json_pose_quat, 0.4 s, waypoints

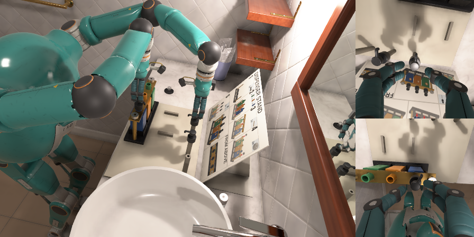R 387 54 204, 0 0 -100, 11 -99 0, 35, tips 0 -26 145, 12 25 147, -12 25 147. L 601 85 161, 1 0 -100, -10 100 -1, 42, tips 0 30 146, 12 -29 147, -12 -29 146. Base. Camera 583 -647 773, -5 73 -68, 98 18 12
{"right": {"position": [0.387, 0.054, 0.204], "rotation": [0.001, -0.998, -0.056, 0.002], "gripper": 0.035, "thumb": [0.000, -0.026, 0.145], "index": [0.012, 0.025, 0.147], "middle": [-0.012, 0.025, 0.147]}, "left": {"position": [0.601, 0.085, 0.161], "rotation": [0.007, -0.048, 0.999, -0.003], "gripper": 0.042, "thumb": [0.000, 0.030, 0.146], "index": [0.012, -0.029, 0.147], "middle": [-0.012, -0.029, 0.146]}, "base": [0.000, 0.000, 0.000]}

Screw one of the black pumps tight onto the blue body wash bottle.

{"right": {"position": [0.385, 0.053, 0.203], "rotation": [0.000, -0.874, -0.486, 0.002]}, "left": {"position": [0.602, 0.084, 0.161], "index": [0.012, -0.030, 0.147], "middle": [-0.012, -0.030, 0.146]}}
